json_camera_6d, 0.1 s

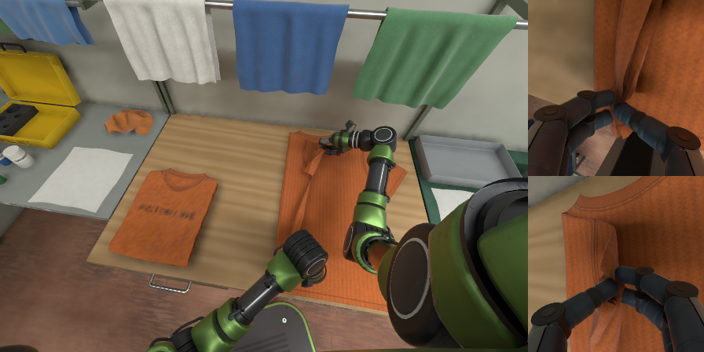R 243 -111 935, -33 11 94, 89 36 27, 0, tips 0 -6 141, 12 7 144, -12 6 144. L 68 295 694, -38 48 79, 91 34 23, 0, tips 0 6 142, 12 -9 145, -12 -9 146. Base. Head -15 55. Camera 1583, 0 -57 -82
{"right": {"position": [0.243, -0.111, 0.935], "rotation": [0.308, -0.926, 0.217, 0.892, 0.361, 0.274], "gripper": 0.000, "thumb": [0.000, -0.006, 0.141], "index": [0.012, 0.007, 0.144], "middle": [-0.012, 0.006, 0.144]}, "left": {"position": [0.068, 0.295, 0.694], "rotation": [0.158, -0.810, 0.565, 0.913, 0.337, 0.228], "gripper": 0.000, "thumb": [0.000, 0.006, 0.142], "index": [0.012, -0.009, 0.145], "middle": [-0.012, -0.009, 0.146]}, "base": [0.000, 0.000, 0.000], "head": [-0.261, 0.959]}

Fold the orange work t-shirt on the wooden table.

{"right": {"position": [0.260, -0.093, 0.955], "rotation": [0.289, -0.905, 0.313, 0.872, 0.384, 0.304], "gripper": 0.000, "thumb": [0.000, 0.010, 0.133], "index": [0.012, -0.006, 0.138], "middle": [-0.012, -0.005, 0.138]}, "left": {"position": [0.075, 0.301, 0.702], "rotation": [0.159, -0.810, 0.564, 0.902, 0.351, 0.251], "gripper": 0.000, "thumb": [0.000, -0.010, 0.134], "index": [0.012, 0.007, 0.138], "middle": [-0.012, 0.007, 0.138]}, "base": [0.000, 0.000, 0.000], "head": [-0.261, 0.958]}
